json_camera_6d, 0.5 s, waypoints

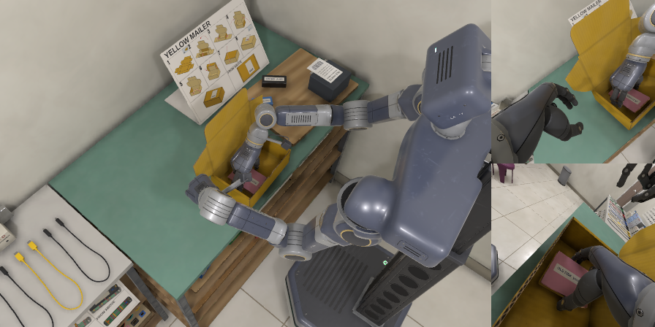R 7 46 1434, 0 53 85, -60 68 -43, 89, tips 15 -5 125, 23 98 126, 6 99 126, -10 41 65, -22 39 59. L -98 91 1213, 13 37 92, 62 69 -37, 36, tips 15 -21 124, 23 -72 125, 6 -72 125, -10 -40 66, -22 -40 59. Base. Camera 2039, 0 -53 -85
{"right": {"position": [0.007, 0.046, 1.434], "rotation": [0.804, 0.503, -0.318, -0.595, 0.681, -0.426], "gripper": 0.089, "thumb": [0.015, -0.005, 0.125], "index": [0.023, 0.098, 0.126], "middle": [0.006, 0.099, 0.126], "ring": [-0.010, 0.041, 0.065], "little": [-0.022, 0.039, 0.059]}, "left": {"position": [-0.098, 0.091, 1.213], "rotation": [0.773, -0.617, 0.144, 0.621, 0.693, -0.365], "gripper": 0.036, "thumb": [0.015, -0.021, 0.124], "index": [0.023, -0.072, 0.125], "middle": [0.006, -0.072, 0.125], "ring": [-0.010, -0.040, 0.066], "little": [-0.022, -0.040, 0.059]}, "base": [0.000, 0.000, 0.000]}

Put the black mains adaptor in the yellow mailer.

{"right": {"position": [0.019, 0.000, 1.359], "rotation": [0.782, 0.528, -0.331, -0.623, 0.663, -0.416], "gripper": 0.073, "thumb": [0.015, 0.001, 0.125], "index": [0.024, 0.091, 0.126], "middle": [0.006, 0.089, 0.126], "ring": [-0.010, 0.040, 0.067], "little": [-0.021, 0.039, 0.060]}, "left": {"position": [-0.098, 0.091, 1.213], "rotation": [0.774, -0.617, 0.145, 0.621, 0.694, -0.364], "gripper": 0.036, "thumb": [0.015, -0.022, 0.124], "index": [0.023, -0.071, 0.125], "middle": [0.006, -0.072, 0.125], "ring": [-0.010, -0.040, 0.066], "little": [-0.022, -0.040, 0.059]}, "base": [0.000, 0.000, 0.000]}
